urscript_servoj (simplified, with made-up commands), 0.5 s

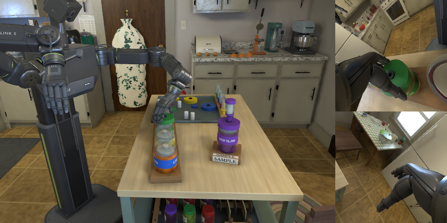R joints 156 54 -140 118 86 -81 88, 477 -310 1185, 0 0 -100, 79 -62 0, 81, tips 13 -10 103, 18 89 104, 3 90 105, -11 90 102, -24 88 86. L joints 90 34 -97 73 128 -72 -78, 541 113 987, 0 0 -100, 32 95 0, 81, tips 15 12 103, 17 -88 104, 2 -85 105, -12 -81 103, -23 -80 90. Torso joints 747. Base. Camera 1117 -710 1447, -51 76 -39, 84 55 -2
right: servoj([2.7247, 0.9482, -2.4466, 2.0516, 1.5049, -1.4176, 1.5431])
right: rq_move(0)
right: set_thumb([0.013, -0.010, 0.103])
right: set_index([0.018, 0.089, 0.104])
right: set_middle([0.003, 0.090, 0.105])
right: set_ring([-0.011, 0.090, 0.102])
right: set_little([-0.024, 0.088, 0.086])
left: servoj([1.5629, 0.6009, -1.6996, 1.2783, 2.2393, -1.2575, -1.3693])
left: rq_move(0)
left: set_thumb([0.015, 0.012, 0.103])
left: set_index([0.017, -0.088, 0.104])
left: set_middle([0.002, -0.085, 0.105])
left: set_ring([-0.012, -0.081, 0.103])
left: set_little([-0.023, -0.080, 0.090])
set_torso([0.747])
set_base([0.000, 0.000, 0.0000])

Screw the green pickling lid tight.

right: servoj([2.7291, 0.9504, -2.4464, 2.0560, 1.5055, -1.4205, 1.5444])
left: servoj([1.5642, 0.6071, -1.6980, 1.2896, 2.2327, -1.2621, -1.3684])
left: set_thumb([0.014, 0.018, 0.099])
left: set_index([0.018, -0.096, 0.100])
left: set_middle([0.003, -0.097, 0.101])
left: set_ring([-0.011, -0.094, 0.101])
left: set_little([-0.023, -0.088, 0.086])
set_base([0.000, 0.000, 0.0002])
